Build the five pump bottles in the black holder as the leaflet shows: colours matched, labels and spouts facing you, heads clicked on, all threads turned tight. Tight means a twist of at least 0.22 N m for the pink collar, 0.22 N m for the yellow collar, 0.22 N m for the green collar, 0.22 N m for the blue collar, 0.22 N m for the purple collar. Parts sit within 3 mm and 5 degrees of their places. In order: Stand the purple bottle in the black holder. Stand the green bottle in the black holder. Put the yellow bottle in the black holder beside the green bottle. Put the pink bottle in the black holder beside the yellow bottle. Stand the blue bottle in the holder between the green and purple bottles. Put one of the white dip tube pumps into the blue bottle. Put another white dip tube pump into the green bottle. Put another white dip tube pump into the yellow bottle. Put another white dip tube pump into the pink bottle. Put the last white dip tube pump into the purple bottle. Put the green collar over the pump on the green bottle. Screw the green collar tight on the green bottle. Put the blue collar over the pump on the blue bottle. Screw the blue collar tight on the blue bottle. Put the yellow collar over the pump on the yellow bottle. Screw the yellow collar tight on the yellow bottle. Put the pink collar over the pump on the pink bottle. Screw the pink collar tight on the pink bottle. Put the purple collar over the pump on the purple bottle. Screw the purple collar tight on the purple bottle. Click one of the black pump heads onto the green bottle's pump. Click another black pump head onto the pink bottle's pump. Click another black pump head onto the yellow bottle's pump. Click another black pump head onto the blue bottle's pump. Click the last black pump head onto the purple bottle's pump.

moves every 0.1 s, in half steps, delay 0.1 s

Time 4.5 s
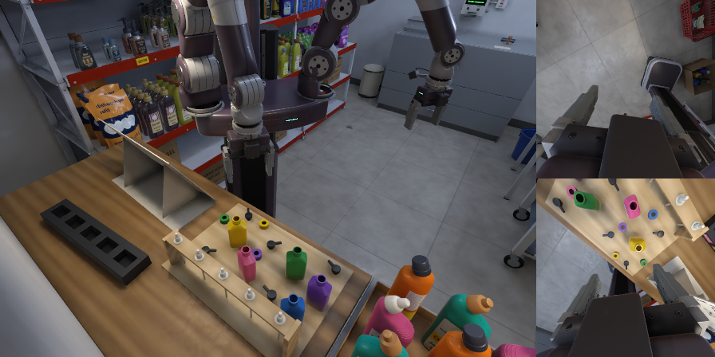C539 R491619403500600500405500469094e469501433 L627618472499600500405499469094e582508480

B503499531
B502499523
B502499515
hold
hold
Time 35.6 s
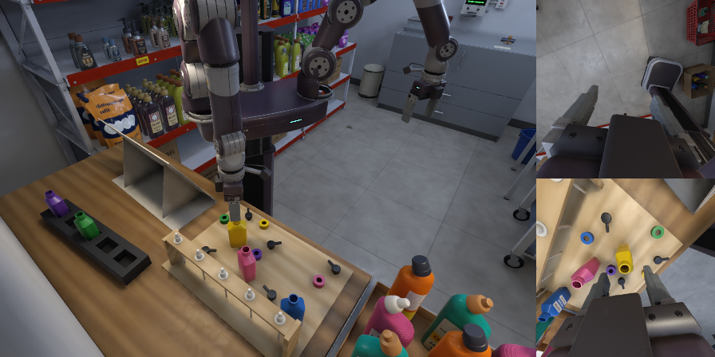C539 R478650401499600500486500599062e472524412 L628618483499600500408499461094e583507488

hold
R500500500499498498500
hold
hold
hold
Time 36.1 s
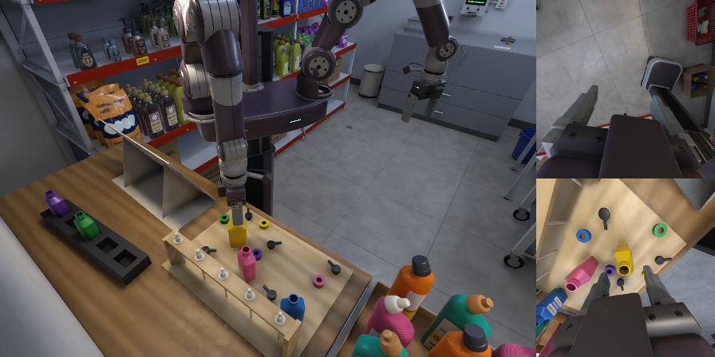C539 R479654401500600500485500599062e474527411 L628618483499600500408499461094e583507488

hold
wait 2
R496500500
R494500501
hold
hold
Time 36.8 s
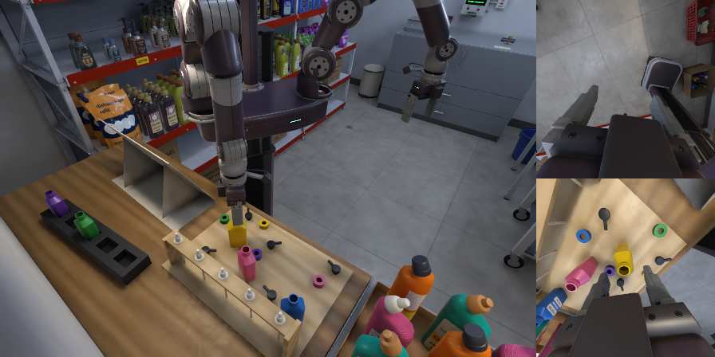C539 R479654402500600500485500599062e473528411 L628618483499600500408499461094e583507488

hold
R496516498500502500500
R493536497500506500500e510534466 Le498500501
R493558497e516554450
R496568498500504500500
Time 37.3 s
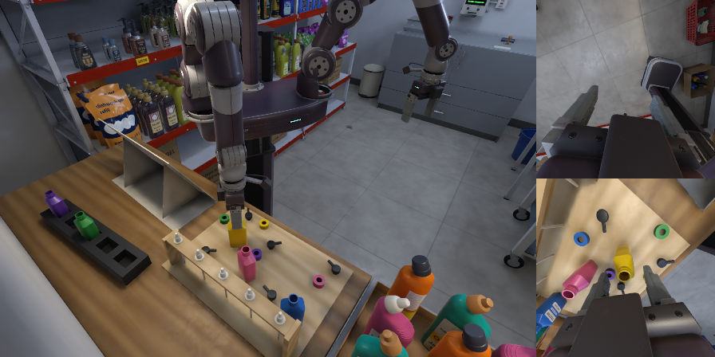C539 R478659401500600500487500599062e474531407 L628618483499600500408499461094e583508488

R497558499
R497538499
R497518502
hold
hold
